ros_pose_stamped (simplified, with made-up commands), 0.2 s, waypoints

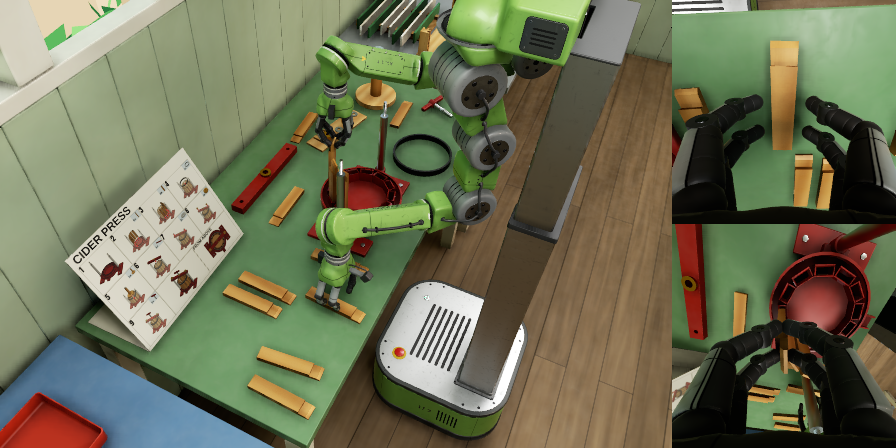R 441 25 239, 1 0 -100, -96 -27 0, 0, tips 18 -8 146, 18 5 146, -18 9 147, -18 -11 147. L 260 362 55, 0 0 -100, 5 100 0, 43, tips 18 29 147, 18 -29 147, -18 -30 146, -18 29 146. Base. Camera -126 1119 1228, 31 -61 -73, -89 -46 0
right_pose: {position: {x: 0.4405, y: 0.0249, z: 0.2388}, orientation: {x: 0.796, y: -0.606, z: 0.004, w: 0.000}}
right_gripper: {position: 0.0000}
right_thumb: {thumb_x: 0.0184, thumb_y: -0.0078, thumb_z: 0.1460}
right_index: {index_x: 0.0184, index_y: 0.0053, index_z: 0.1462}
right_middle: {middle_x: -0.0184, middle_y: 0.0094, middle_z: 0.1471}
right_ring: {ring_x: -0.0184, ring_y: -0.0109, ring_z: 0.1468}
left_pose: {position: {x: 0.2604, y: 0.3621, z: 0.0551}, orientation: {x: 0.026, y: 1.000, z: -0.001, w: 0.002}}
left_gripper: {position: 0.0428}
left_thumb: {thumb_x: 0.0184, thumb_y: 0.0294, thumb_z: 0.1465}
left_index: {index_x: 0.0184, index_y: -0.0294, index_z: 0.1465}
left_middle: {middle_x: -0.0184, middle_y: -0.0297, middle_z: 0.1462}
left_ring: {ring_x: -0.0184, ring_y: 0.0291, ring_z: 0.1465}
base: {forward: 0.0000, left: 0.0000, turn_left: 0.000}

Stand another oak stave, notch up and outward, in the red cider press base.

right_pose: {position: {x: 0.4402, y: 0.0248, z: 0.2385}, orientation: {x: 0.796, y: -0.606, z: 0.004, w: 0.000}}
right_gripper: {position: 0.0002}
right_thumb: {thumb_x: 0.0184, thumb_y: -0.0049, thumb_z: 0.1451}
right_index: {index_x: 0.0184, index_y: 0.0016, index_z: 0.1448}
right_middle: {middle_x: -0.0184, middle_y: 0.0034, middle_z: 0.1449}
right_ring: {ring_x: -0.0184, ring_y: -0.0054, ring_z: 0.1449}
left_pose: {position: {x: 0.2607, y: 0.3618, z: 0.0522}, orientation: {x: 0.026, y: 1.000, z: 0.000, w: 0.002}}
left_gripper: {position: 0.0424}
left_thumb: {thumb_x: 0.0184, thumb_y: 0.0289, thumb_z: 0.1464}
left_index: {index_x: 0.0184, index_y: -0.0295, index_z: 0.1465}
left_middle: {middle_x: -0.0184, middle_y: -0.0292, middle_z: 0.1461}
left_ring: {ring_x: -0.0184, ring_y: 0.0286, ring_z: 0.1464}
